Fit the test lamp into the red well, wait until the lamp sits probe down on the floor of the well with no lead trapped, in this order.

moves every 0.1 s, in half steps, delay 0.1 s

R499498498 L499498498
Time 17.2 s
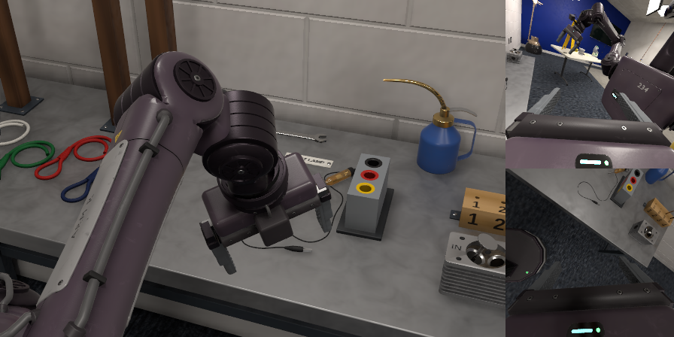C535 R505631399517592536592472528110e467587306 L392626452566511426431471434110e286646457

R504510498
R512530501500502500500
R522552507503506501500
R528570515504510500500 L499500498
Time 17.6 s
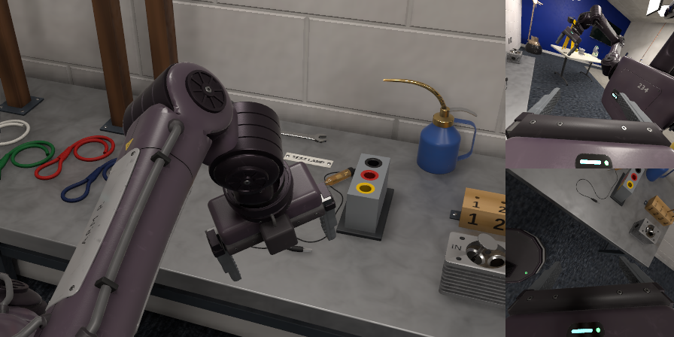C535 R508638400517592536593473526110e470589306 L392626452566511426431471434110e286646458

R531580527508514498500
R530584541511518499460
R525576554515520499460
R519568569519522497460
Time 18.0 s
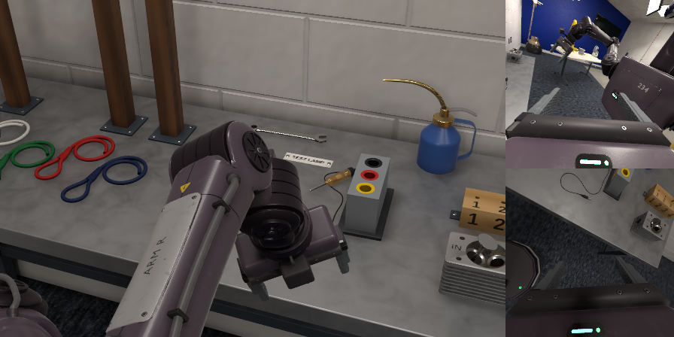C535 R515656409522589541595471512081e479596309 L392626452566511426431471434110e286646458

R513554579521524498465
R508542586522526500500
R506532591522526500500
R503524595522526500500
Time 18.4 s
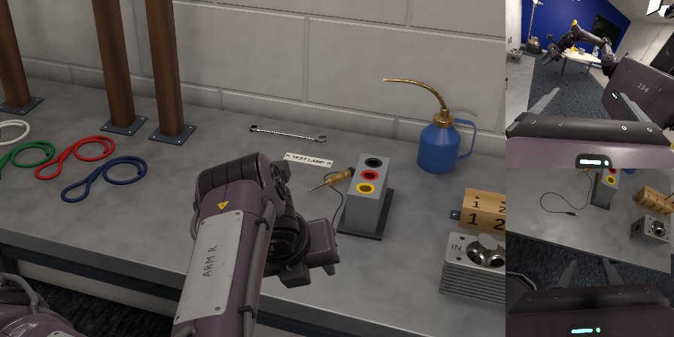C535 R518667427531582549595471489046e492603320 L392626452566511426431471434110e286646457

R501518596523526502500
R500512597521526503500
R500508597520526503500
R501506596517526507500e535636617
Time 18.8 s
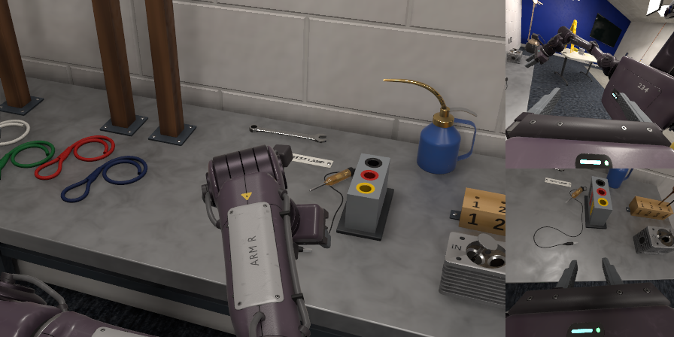C535 R519670449539574554591477467046e505624339 L392626452566511426431471434110e286646457

R503504595513526509500e515616627
R501500596511526508500e501574630 L496498497
R501502596509526509500e493534623
R503500595507526510500e487506616
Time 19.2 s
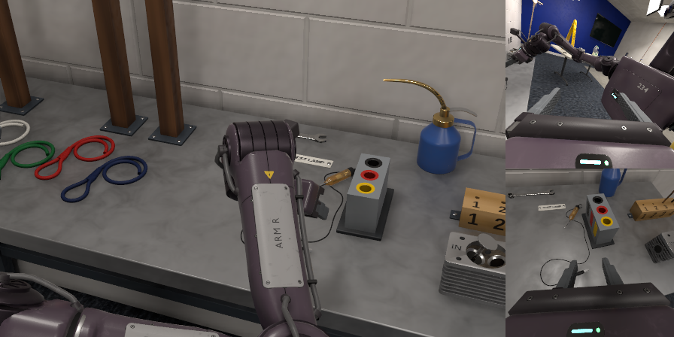C535 R520672471544573552584487448046e507641365 L392626452566511426431471434110e286646457

R508500595505528511500e485484611
R513500592502530513500e475472614
R518502589499530512500e462474616
R523506589497530513500
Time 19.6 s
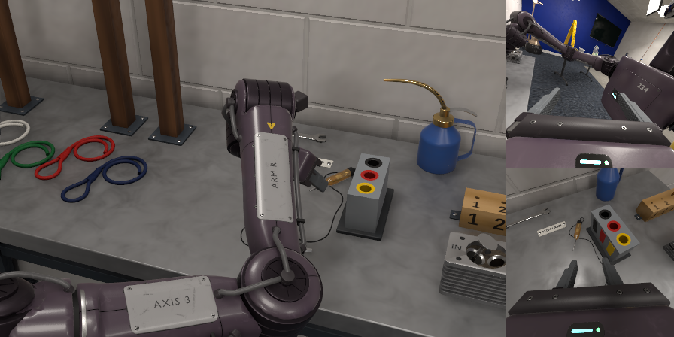C535 R522673489547576545573495432046e504638384 L392626452566511426431471434110e286646457

R525510579498530510500
R525512568499528507500
R524516551501522506500
R522514534502516504500
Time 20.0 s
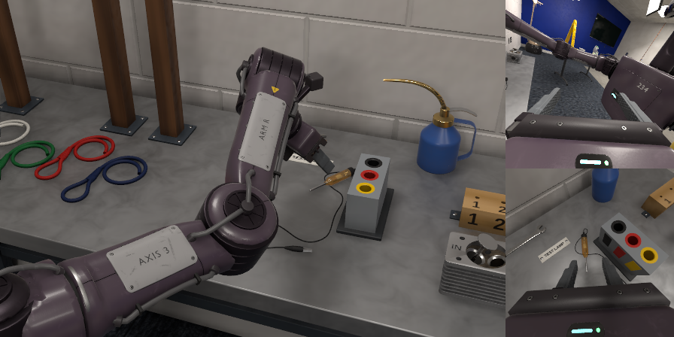C535 R528676508549581532556498417046e489631411 L392626452566511426431471434110e285646457

R519512520503512501500
R512508510504508500500
R506504504
hold
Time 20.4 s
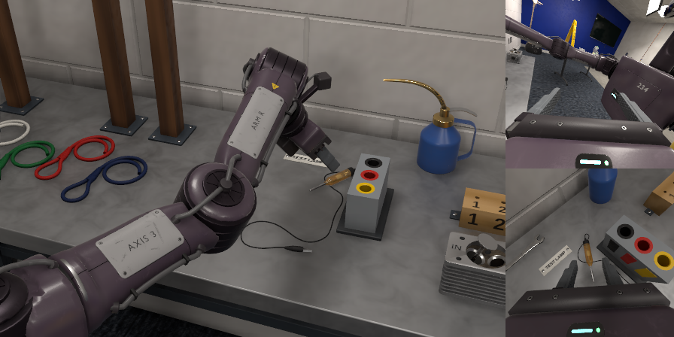C535 R531679511551581530551500414046e485630415 L392626452566511426431471434110e285646457

R501498497
hold
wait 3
R496496493
hold
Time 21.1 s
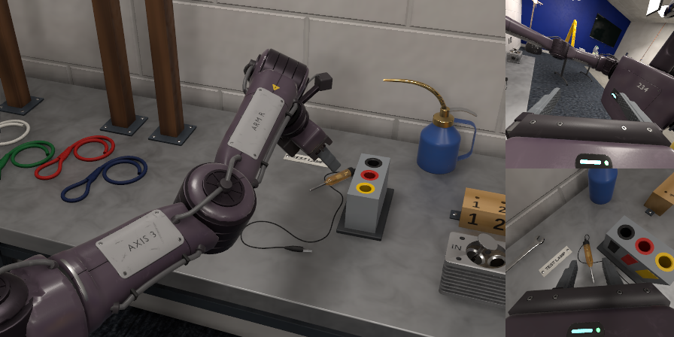C535 R531678511551581530551500414046e485630415 L392626452566511426431471434110e285646457

hold
hold
R504514503500502500500
R509530509
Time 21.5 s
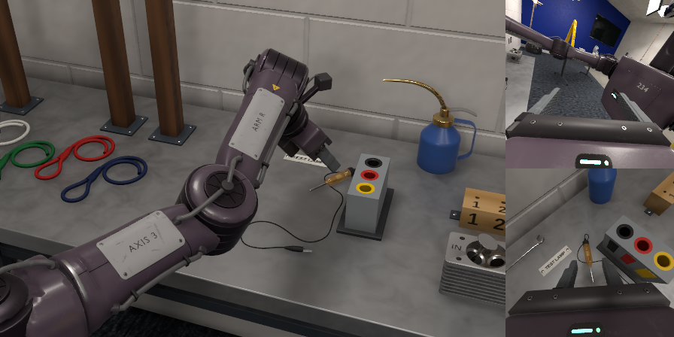C535 R531680511551581530551500414046e485631415 L392626452566511426431471434110e285646457

R513542512500502500500
R516546510500502500500
R514540506
R508530503
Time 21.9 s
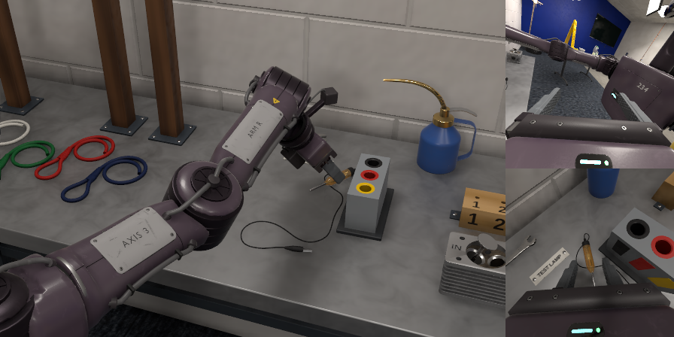C535 R534688514551581529549500413046e481632418 L392626452566511426431471434110e285646457

R504518500
R502510499
R501504497
hold
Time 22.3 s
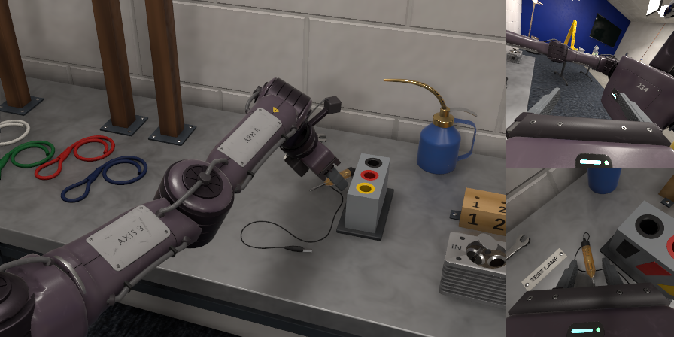C535 R536693515551581529550500413046e478633421 L392626452566511426431471434110e285646457

hold
R496498493500500500460
R498498492500500500460
R499498494500500500460
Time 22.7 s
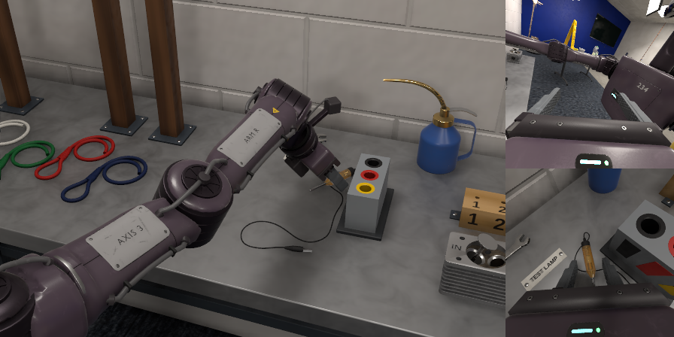C535 R536693515551581529550500413046e477633421 L392626452566511426431471434110e285646457

hold
R496496496500500500460
hold
hold
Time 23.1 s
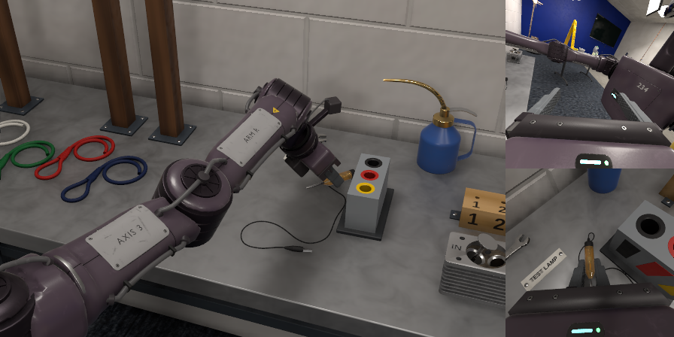C535 R536693515551581529550499413016e477633421 L392626452566511426431471434110e285646457

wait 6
R496496493
hold
hold
hold
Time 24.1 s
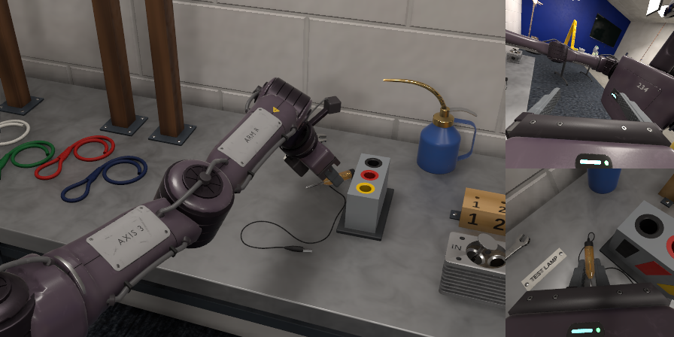C535 R536692515551581529550499413016e478633421 L392626452566511426431471434110e285646457

R485486488
R469474478503498501500
R453470465503494501500
R437474456500488500500
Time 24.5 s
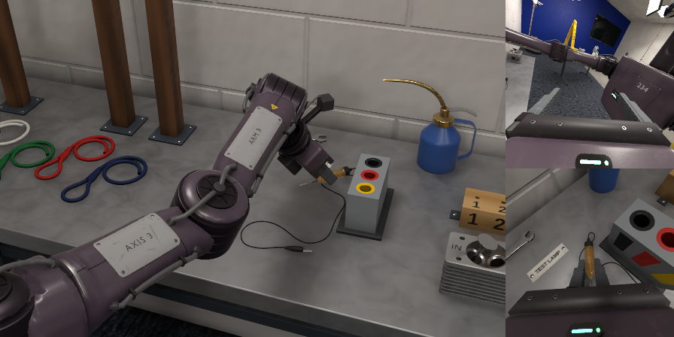C535 R530688511551581531551501414016e486635413 L392626452566511426431471434110e285646457

R425480450498484501500
R419484447498482501500e531510460
R415488447498482501500e529510460
R414494445498482501500e523504466
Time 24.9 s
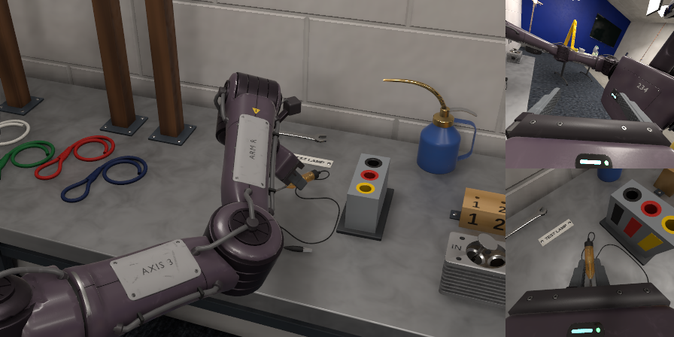C535 R512685500546580537562500422016e495639402 L392626452566511426431471434110e286646457

R414498445498480501500e525490465
R412504446498480501500e526478467
R412510446498480501500e519468475
R414518445498480501500e517466476
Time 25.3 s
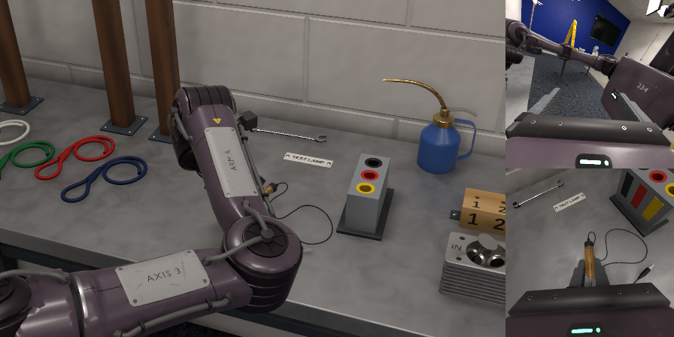C535 R493686489541580544574500432016e500634394 L392626452566511426431471434110e286646457

R426524452499484503500e512472483
R443526464499490503500e502480495
R463522476e497490504
R480514488500498500516e500490504
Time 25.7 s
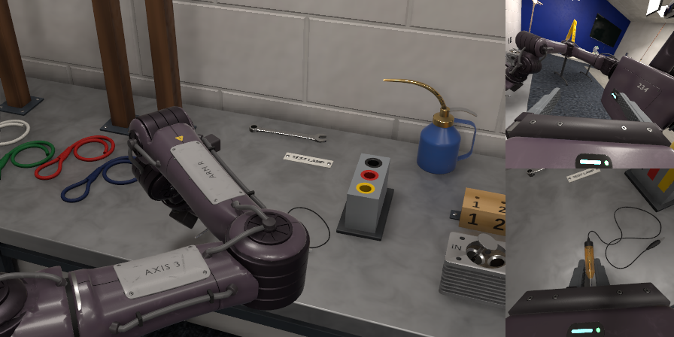C535 R481691481536581546579500438016e502629392 L392626452566511426430471434110e286646457

R489510492e500492504
R496502497e500488504
hold
hold
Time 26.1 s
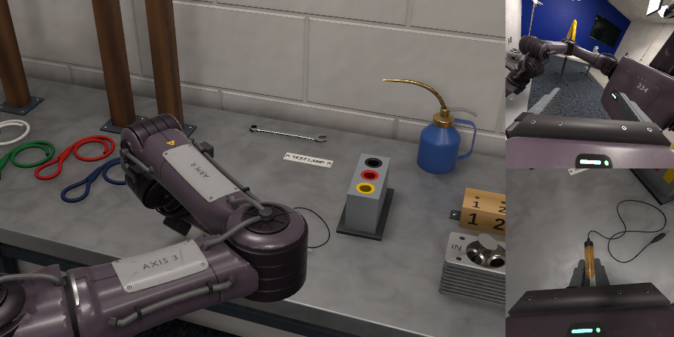C535 R479692480536581547579500439025e502627392 L392626452566511426431471434110e286646457

hold
hold
hold
hold
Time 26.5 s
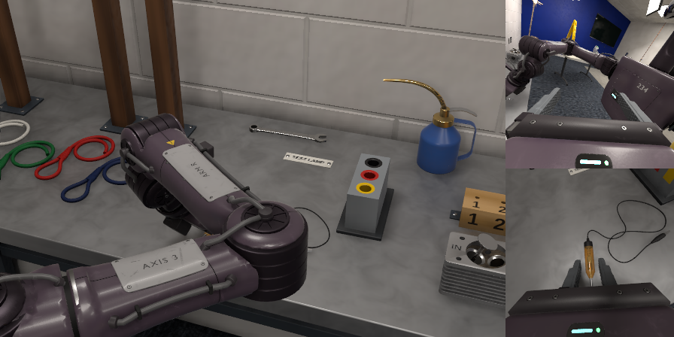C535 R479693480536581547579500439032e502627392 L392626452566511426431471434110e286646457

hold
R500500500
hold
R500500500
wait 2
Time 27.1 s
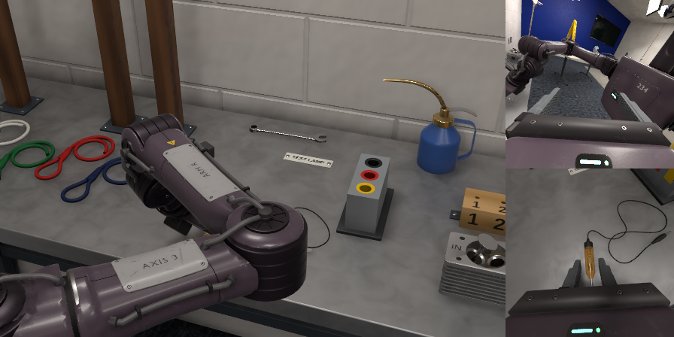C535 R480693481536581546579500439032e501628392 L392626452566511426431471434110e286646457

R499498498498500501500
R502496499492500506500e497490508
R504496504486500512500e495476516
R505498506480500517500e488462524
R505500506472500521500e481458530
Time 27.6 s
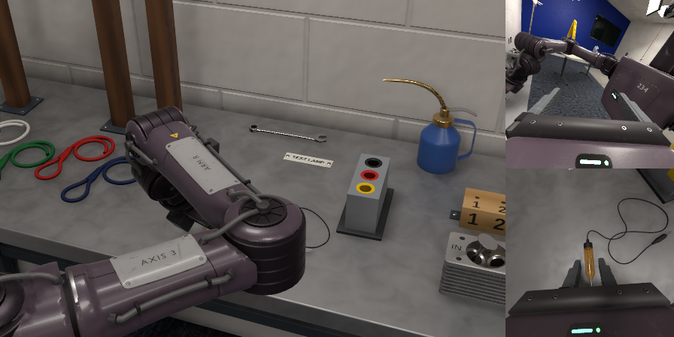C535 R480693482531587540579500439032e500622395 L392626452566511426431471434110e286646457

R506498508471500522500e474460538
R508498507471500522500e471464540
R507500505472500523500e464466545
R507500505470500524500e455468552
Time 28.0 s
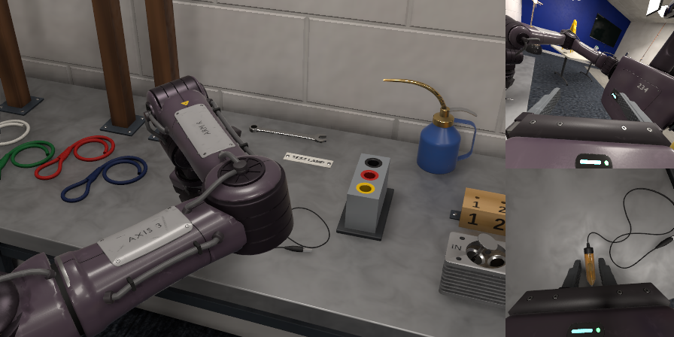C535 R482693484515597519579500439032e494614403 L392626452566511426431471434110e286646457

R505500506469498523500e440474564
R505500506472500521500e432482568
R504500504478500518500e434494560
R504498503484500513500
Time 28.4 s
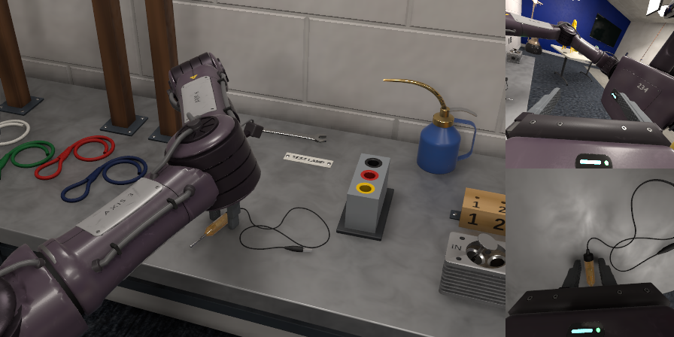C535 R483694485500600499579500439032e485610413 L392626452566511426431471434110e286646457

R500498500
hold
hold
R500500496500500500467
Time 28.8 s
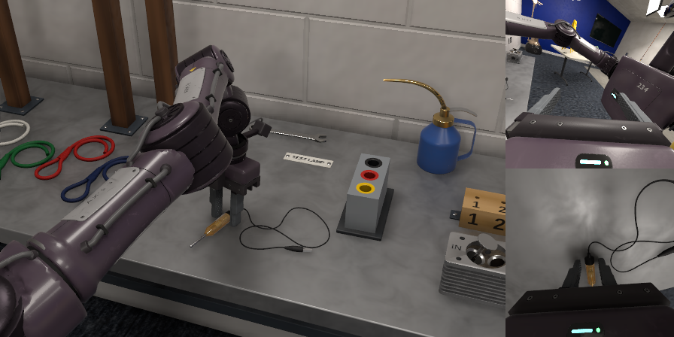C535 R484693486494599492579500439032e478610419 L392626452566511426431471434110e285646457

hold
hold
hold
hold
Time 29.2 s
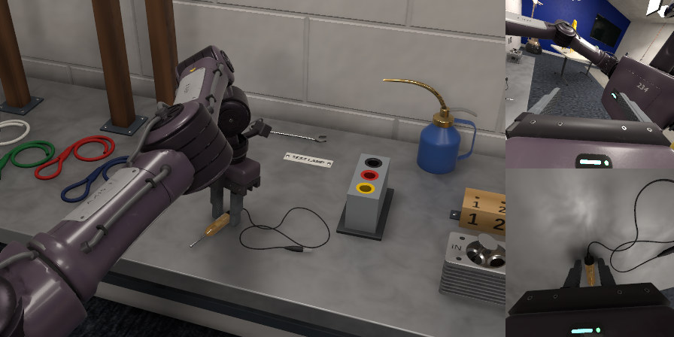C535 R484694486494599492579500439017e478610419 L392626452566511426431471434110e285646457

hold
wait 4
R499498494
hold
hold
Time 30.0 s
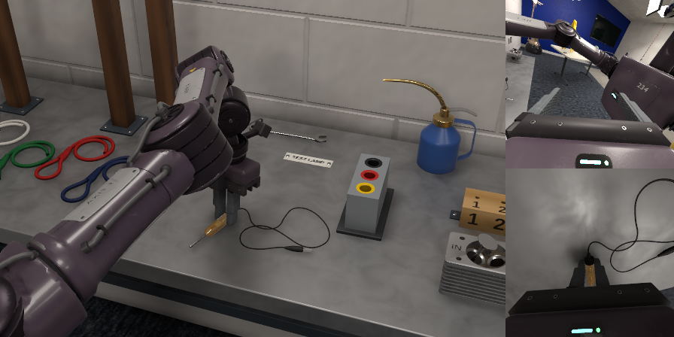C535 R484693486494599492580500439016e478610419 L392626452566511426431471434110e285646457

hold
R503478496e487484505
R507456496e481466503
R518432500504504494500e480450497
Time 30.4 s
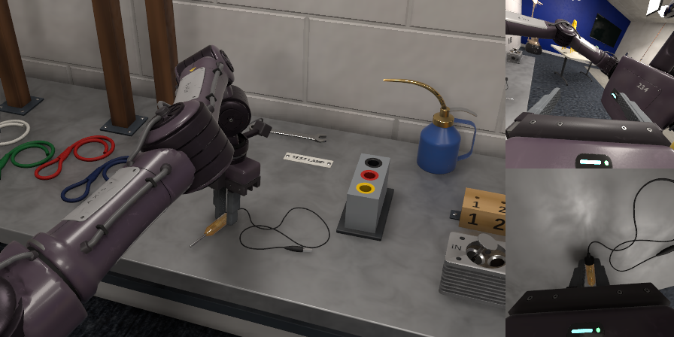C535 R484690486494599492579500439016e477606418 L392626452566511426431471434110e286646457

R532420502507506487500e481440489
R546420502512508476500e493444477
R555424501518510469500e505454470
R562432502519512466500
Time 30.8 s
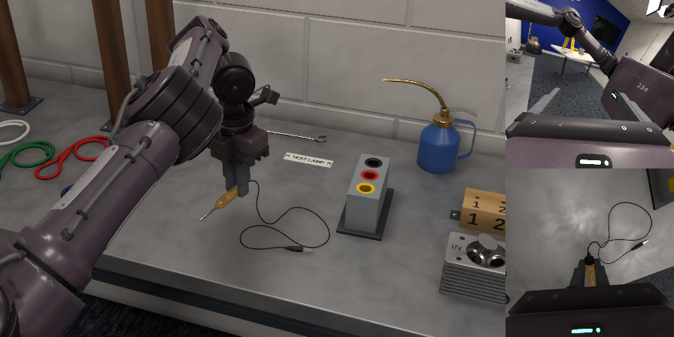C535 R492674487507600499576494435016e477593412 L392626452566511426431471434110e286646457

R564440503520512465500
R564448506522510464500
R563452504524510463500
R561458505525510465500
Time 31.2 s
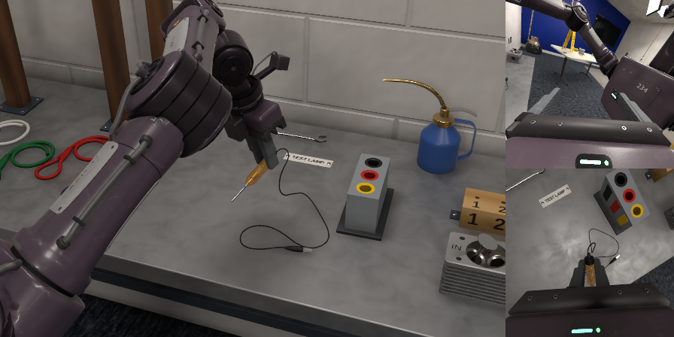C535 R507661488534593513567486427016e480587404 L392626452566511426431471434110e286646457

R561462505525510465500
R561466505528508466500e520500478
R561468505528508466500e531516477
R560472503528508466500e534528483
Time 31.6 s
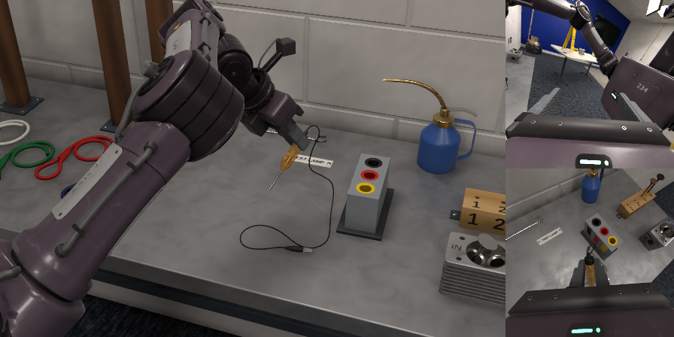C535 R520653490558577527558484420016e485586398 L392626452566511426431471434110e286646457

R558476504528506466500e535534485
R556478505529504465500e535538485
R555482503530506467500e533542486
R554484504530504467500e533546486
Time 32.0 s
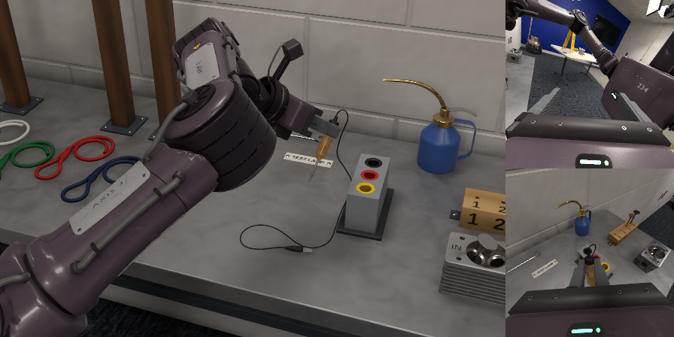C535 R533648491577552537550488414016e493594393 L392626452566511426431471434110e286646457

R551488503530502467500e530546485
R546492502528502470500e526544485
R537494502525500474500e520534490
R527496500520500478500e513526491
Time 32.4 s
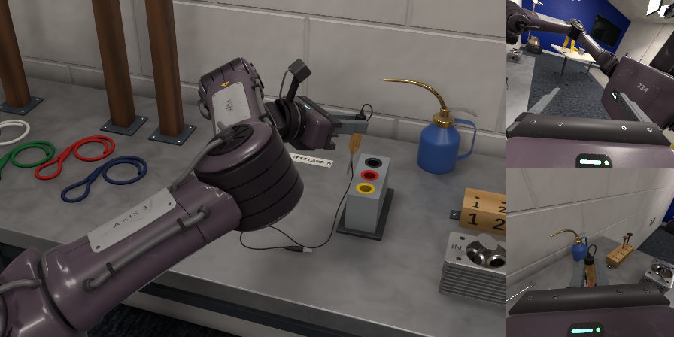C535 R543647492586528543546495411016e498602390 L392626452566511426431471434110e286646457

R518500500514500484500e510522493
R513504500509500491500e505516497
R508504498e503510501
R504500498e501506502
